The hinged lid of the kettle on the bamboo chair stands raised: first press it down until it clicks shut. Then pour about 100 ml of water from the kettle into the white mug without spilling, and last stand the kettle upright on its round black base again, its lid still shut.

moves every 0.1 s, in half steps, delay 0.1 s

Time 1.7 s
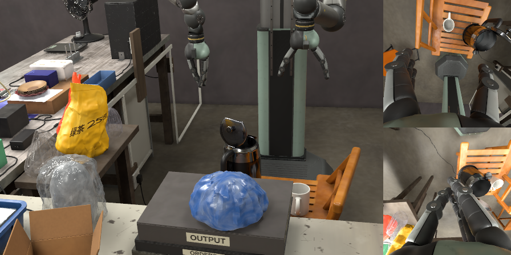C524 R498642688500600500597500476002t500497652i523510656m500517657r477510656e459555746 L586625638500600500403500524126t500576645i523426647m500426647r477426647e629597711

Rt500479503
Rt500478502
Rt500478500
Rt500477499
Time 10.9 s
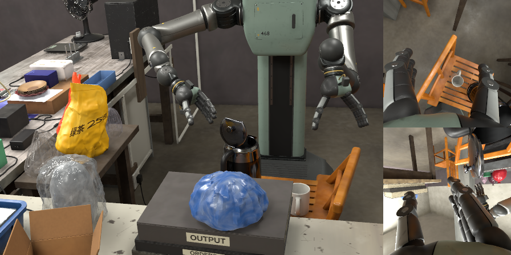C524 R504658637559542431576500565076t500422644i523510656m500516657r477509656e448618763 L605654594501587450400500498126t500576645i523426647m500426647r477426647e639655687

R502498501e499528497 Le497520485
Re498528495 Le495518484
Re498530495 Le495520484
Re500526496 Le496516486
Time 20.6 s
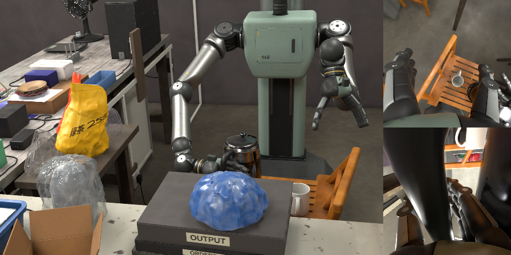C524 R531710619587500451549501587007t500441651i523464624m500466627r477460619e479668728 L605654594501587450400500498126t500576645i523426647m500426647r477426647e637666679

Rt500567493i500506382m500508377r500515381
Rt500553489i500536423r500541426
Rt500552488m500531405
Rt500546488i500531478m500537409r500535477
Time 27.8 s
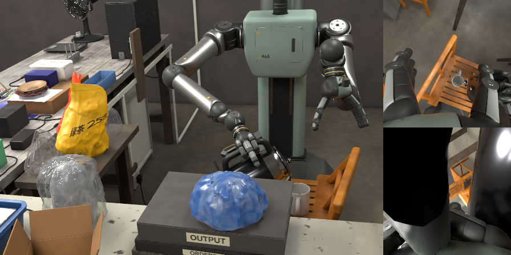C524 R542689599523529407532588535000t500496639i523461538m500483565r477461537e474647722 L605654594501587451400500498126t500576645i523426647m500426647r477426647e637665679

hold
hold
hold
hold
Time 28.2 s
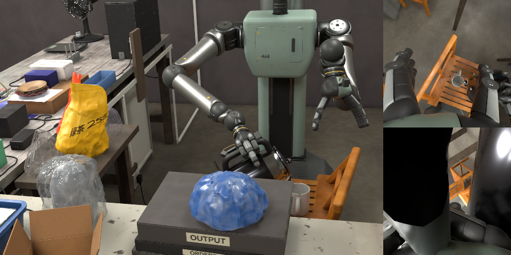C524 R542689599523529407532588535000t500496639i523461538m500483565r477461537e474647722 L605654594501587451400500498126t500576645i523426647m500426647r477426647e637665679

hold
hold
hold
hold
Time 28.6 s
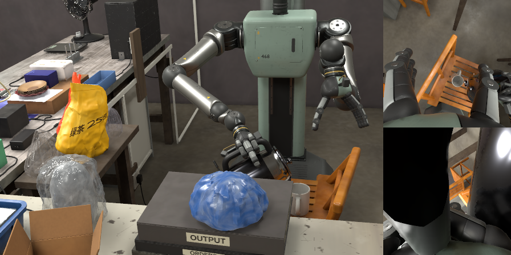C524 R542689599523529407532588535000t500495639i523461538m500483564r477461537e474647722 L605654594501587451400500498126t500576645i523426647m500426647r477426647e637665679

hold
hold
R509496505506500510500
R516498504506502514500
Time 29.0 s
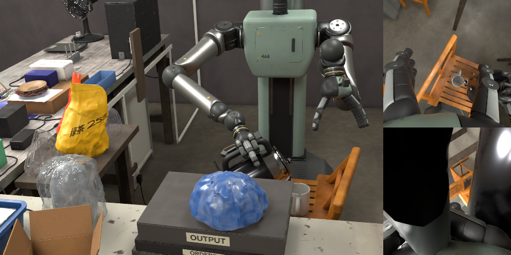C524 R542690599522529407531588535000t500495639i523461538m500483564r477461537e474647721 L605654594501587451400500498126t500576645i523426647m500426647r477426647e637665679

R519498503505502516500
R518494505504502518500e516480479
R520488506505502521500e514476478
R519478503506502519500
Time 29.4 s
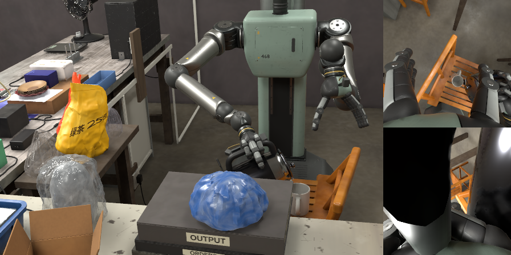C524 R547690600517530406520592533000t500495639i523461538m500483564r477461537e477645718 L605655594501587450400500498126t500576645i523426647m500426647r477426647e637666679

R518478505507500517500
R518478505505500516500
R513484505506500514500
R507488504508500511500
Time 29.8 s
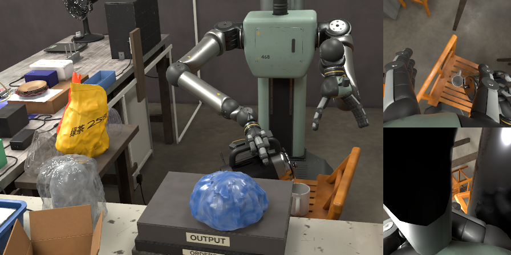C524 R549687600514530406514594532000t500495639i523461538m500483564r477461537e479643716 L605654594501587450400500498126t500576645i523426647m500426647r477426647e637666679

R503490504507500508500
R503492504
hold
hold
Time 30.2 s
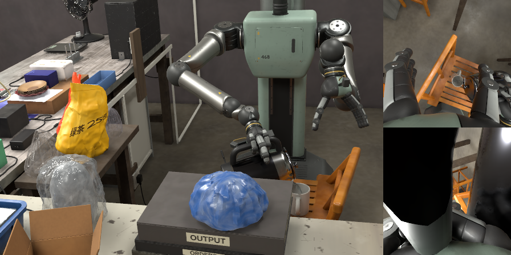C524 R550687600514530406512594532000t500495639i523461538m500483564r477461537e479643715 L605654594501587451400500498126t500576645i523426647m500426647r477426647e637666679

hold
hold
hold
hold
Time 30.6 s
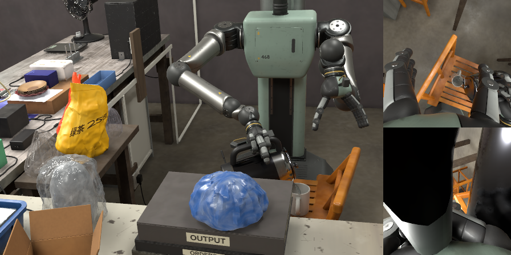C524 R550687600514530406512594532000t500495640i523461538m500483564r477461537e479643715 L605654594501587451400500498126t500576645i523426647m500426647r477426647e637666679

hold
hold
hold
hold
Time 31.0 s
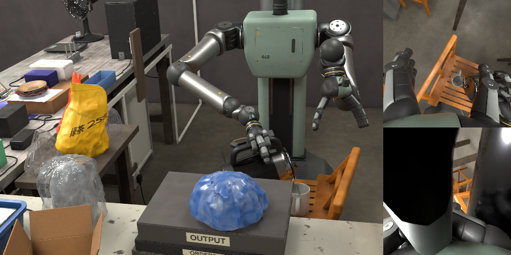C524 R550687600514530406512594532000t500495640i523461538m500483564r477461537e479643715 L605654594501587451400500498126t500576645i523426647m500426647r477426647e637666679

hold
hold
hold
hold
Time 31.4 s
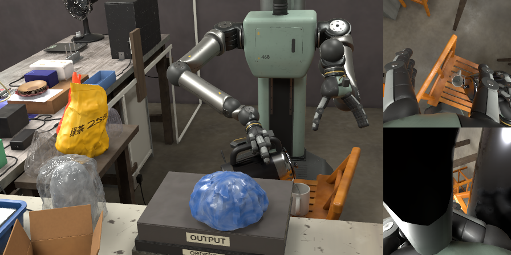C524 R550687600514530406512594532000t500495640i523460538m500483564r477461537e479643715 L605654594501587451400500498126t500576645i523426647m500426647r477426647e637666679

hold
hold
hold
hold
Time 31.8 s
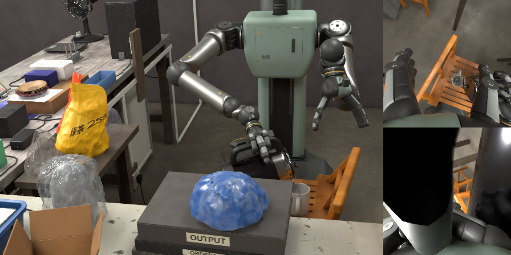C524 R550687600514530406512594532000t500495640i523460538m500483564r477461537e479643715 L605654594501587451400500498126t500576645i523426647m500426647r477426647e637666679

hold
hold
hold
hold
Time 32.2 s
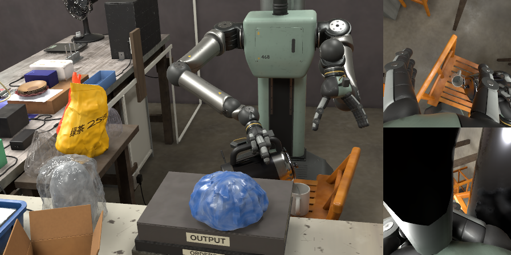C524 R550687600514530406512594532000t500495640i523460538m500483564r477461537e479643715 L605654594501587451400500498126t500576645i523426647m500426647r477426647e637666679

hold
hold
hold
hold
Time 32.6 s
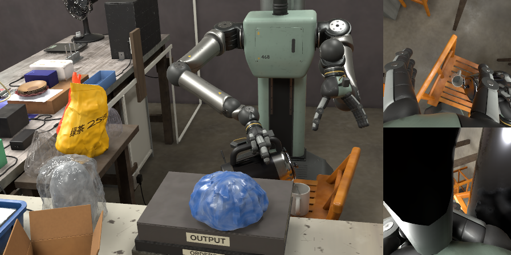C524 R550687600514530406512594532000t500495640i523460538m500483564r477461537e479643715 L605654594501587451400500498126t500576645i523426647m500426647r477426647e637666679

hold
hold
hold
hold
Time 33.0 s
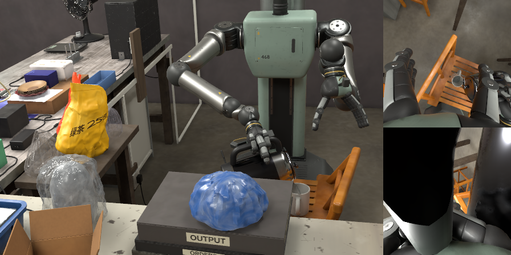C524 R550687600514530406512594532000t500495640i523460538m500483564r477461537e479643715 L605654594501587451400500498126t500576645i523426647m500426647r477426647e637666679

hold
hold
hold
hold
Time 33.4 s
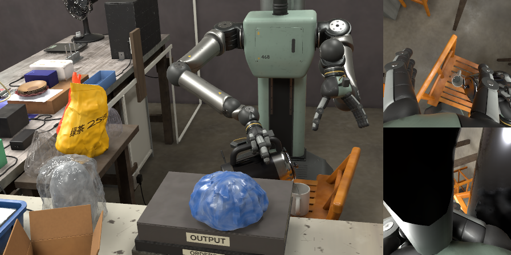C524 R550687600514530406512594532000t500495640i523460538m500483564r477461537e479643715 L605654594501587451400500498126t500576645i523426647m500426647r477426647e637666679

hold
hold
hold
hold
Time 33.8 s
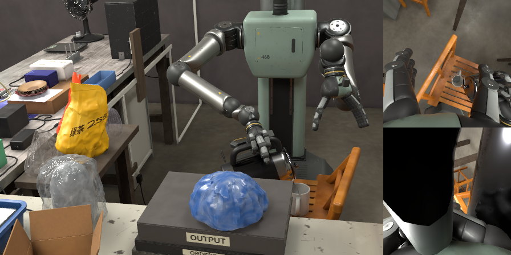C524 R550687600514531406512594532000t500495640i523460538m500483564r477461537e479643715 L605654594501587451400500498126t500576645i523426647m500426647r477426647e637666679

hold
hold
hold
hold
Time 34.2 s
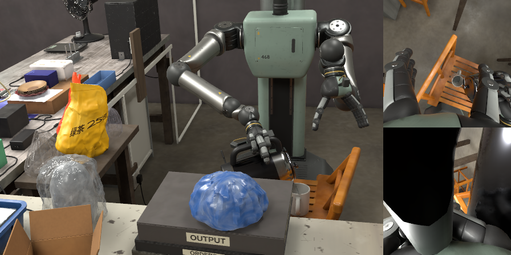C524 R550687600514530406512594532000t500495640i523460538m500483564r477461537e479643715 L605654594501587451400500498126t500576645i523426647m500426647r477426647e637666679

hold
hold
hold
hold
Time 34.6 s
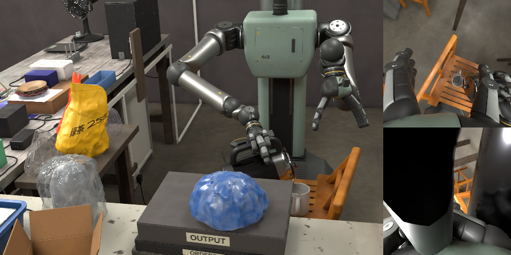C524 R550687600514531406512594532000t500495640i523460538m500483564r477461537e479643715 L605654594501587451400500498126t500576645i523426647m500426647r477426647e637666679

hold
hold
hold
hold
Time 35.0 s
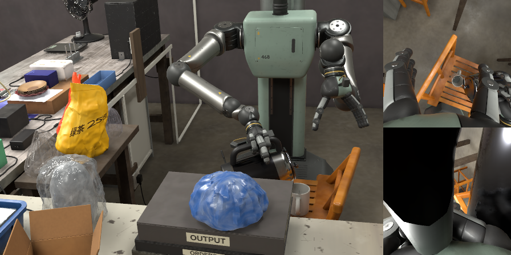C524 R550687600514531406512594532000t500495640i523460538m500483564r477461537e479643715 L605654594501587451400500498126t500576645i523426647m500426647r477426647e637666679

hold
hold
hold
hold
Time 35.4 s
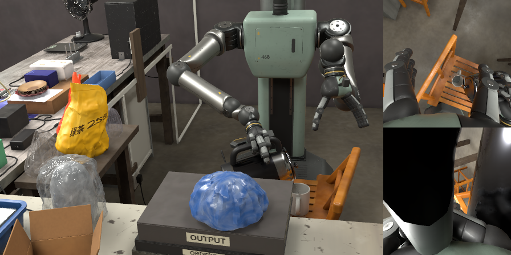C524 R550687600514531406512594532000t500495640i523460538m500483563r477461537e479643715 L605654594501587451400500498126t500576645i523426647m500426647r477426647e637666679

hold
hold
hold
hold
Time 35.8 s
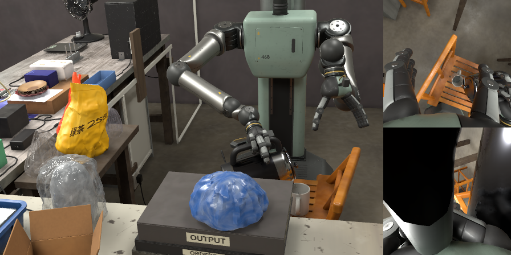C524 R550687600514531406512594532000t500495640i523460538m500483563r477461537e479643715 L605654594501587451400500498126t500576645i523426647m500426647r477426647e637666679

hold
hold
hold
hold
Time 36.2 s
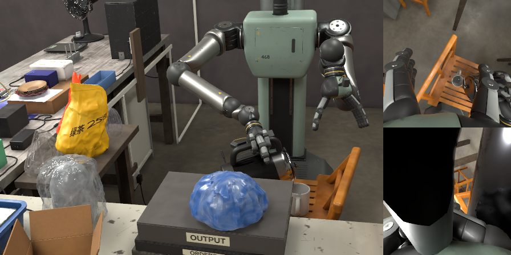C524 R550687600514531406512594532000t500495640i523460538m500483563r477461537e479643715 L605654594501587451400500498126t500576645i523426647m500426647r477426647e637666679

hold
hold
R490502501507500495500
R475512500509500482500
